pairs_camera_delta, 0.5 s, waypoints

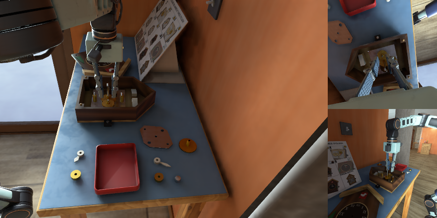R -181 -59 718, -12 74 66, -98 0 -19, 26. Camera 540, 13 -74 -66

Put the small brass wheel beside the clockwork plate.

position x=-4 y=+23 z=+21
